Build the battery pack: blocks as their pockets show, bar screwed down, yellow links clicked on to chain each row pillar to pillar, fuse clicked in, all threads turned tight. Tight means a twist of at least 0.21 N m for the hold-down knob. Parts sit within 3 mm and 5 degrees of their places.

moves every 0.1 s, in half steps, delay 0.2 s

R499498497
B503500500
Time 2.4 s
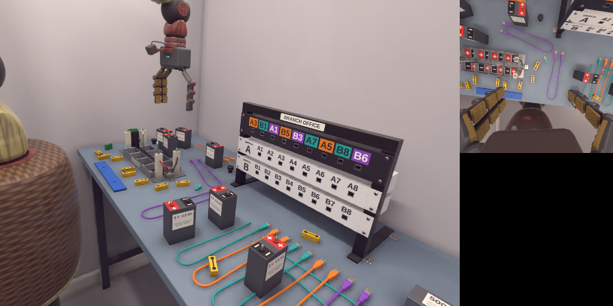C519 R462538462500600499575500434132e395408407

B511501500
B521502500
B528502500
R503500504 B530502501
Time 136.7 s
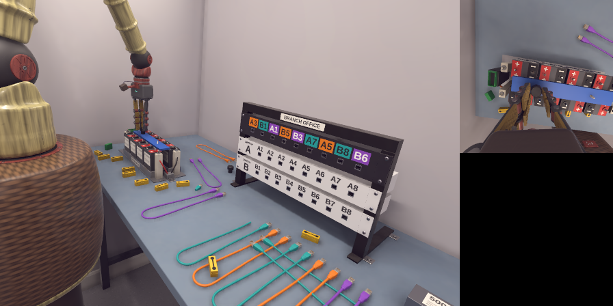C519 R414574532500600499571499429026e397429462

R506496501501614498500
R506496501501614498500
R507496499501614498500
R505496498501614498500
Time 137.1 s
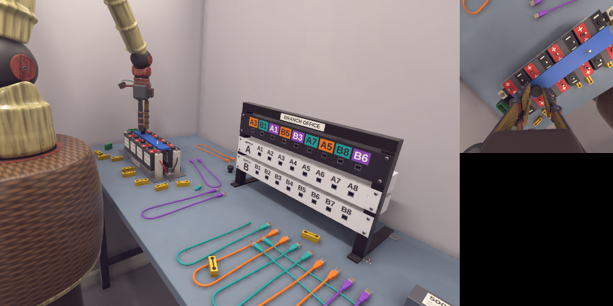C519 R414574532499600499498499400026e397429461

R505496498499616497500
R505496498498616499500
R506496497498614499500
R505496496500614500500
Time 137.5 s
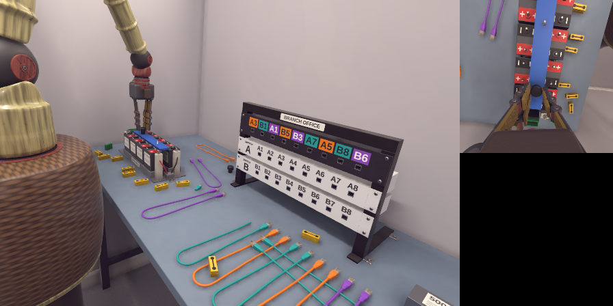C519 R414574532499600500426500433026e397429461

R505496496500590500500
R503496495498548499500
R503496495
hold
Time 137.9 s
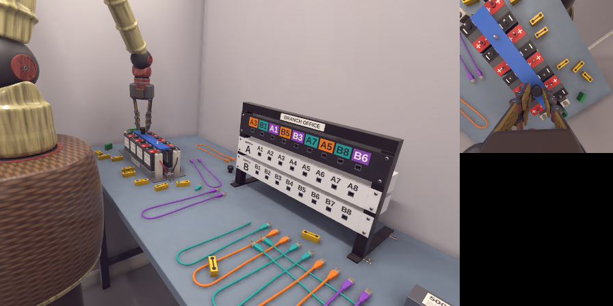C519 R414574533500600500400500495026e397428461

hold
R503496495500498500510
hold
hold
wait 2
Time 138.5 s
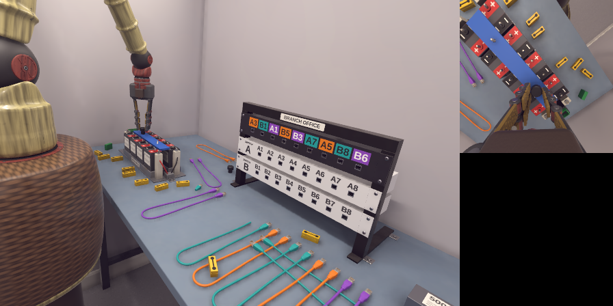C519 R414574533500600500400500498026e397428461

hold
R498498499500476500500
R499496497501434498500
R499496497501400498500
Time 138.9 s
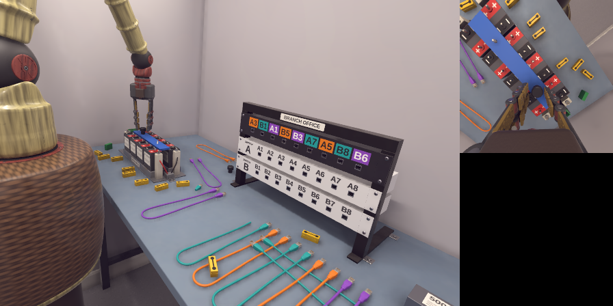C519 R415574532500600500400500497036e397429461

R500496496500386500500
R502496497500386500500
R501496498500386500500
R499496497500386500500
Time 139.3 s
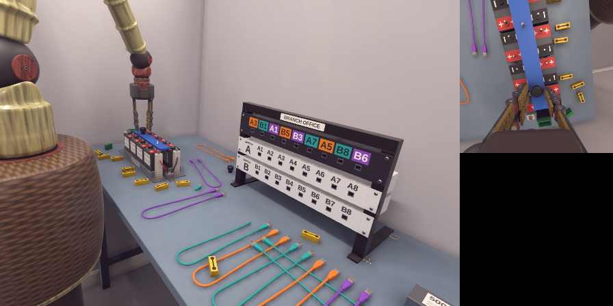C519 R414574532500600500419500441036e397429461

R499498497500386500500
R500496496500386500500
R502496497500386500500
R502496497500386500500
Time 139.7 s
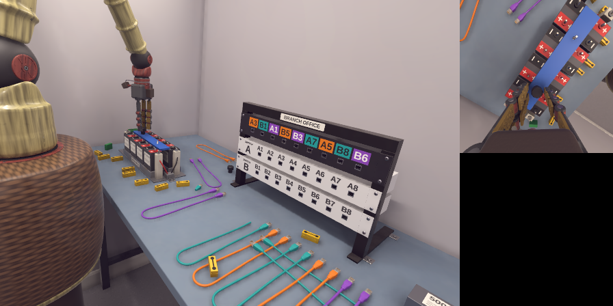C519 R415574532500600500486500401036e397429461

R501498498500386500500
R499496497500384500500
R499496497500384500500
R499496497502386501500
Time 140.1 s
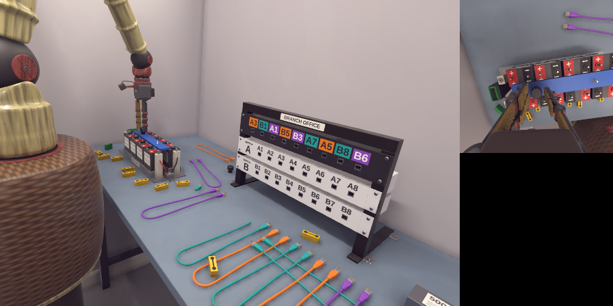C519 R415574532500600500562500421036e397429461

R500498496500386500500
R500496496500386500500
R499496497500386500500
R501496498500386500500
